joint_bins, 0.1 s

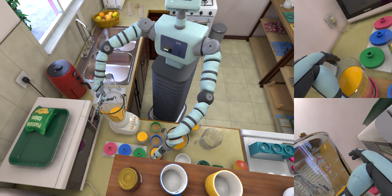R joints 74 49 -120 59 -86 -76 -43, 588 -192 1142, -3 100 4, 99 2 14, 81, tips 13 -31 89, 18 110 90, 3 110 91. L joints 62 32 -50 40 87 -53 16, 668 212 1025, -4 -16 -99, -98 22 0, 81, tips 14 20 98, 18 -100 98, 3 -99 100. Torso joints 417. Base. Camera 857 306 2026, -43 -30 -85, -51 86 -5

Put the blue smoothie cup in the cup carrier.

128 128 128 128 128 128 128 255 128 128 128 128 128 128 128 128 128 128 128 128 128 128 128 128 255 128 128 128 128 128 128 128 128 128 128 128 128 128
